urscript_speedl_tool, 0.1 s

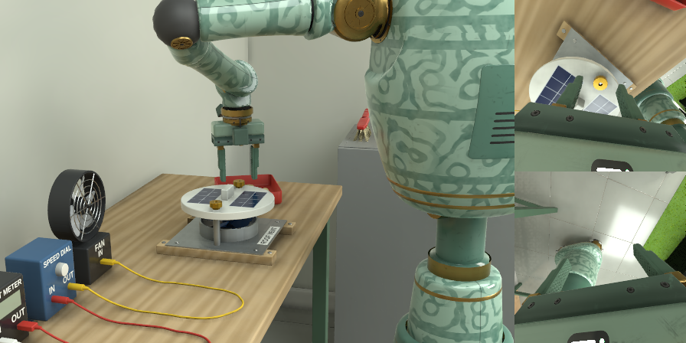R 601 554 1761, 0 100 0, 97 0 25, 110. L -46 415 1479, 0 100 0, 98 0 20, 60. Base. Camera 545, 0 27 96, 100 1 0

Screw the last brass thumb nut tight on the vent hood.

speedl(in_tool([0.000, 0.000, 0.000, 0.00, 0.00, 0.00]), a=5) # right
rq_move(0) # right
speedl(in_tool([-0.001, 0.007, -0.159, 0.00, 0.00, 0.00]), a=5) # left
rq_move(117) # left
set_base([0.000, 0.000, 0.00])
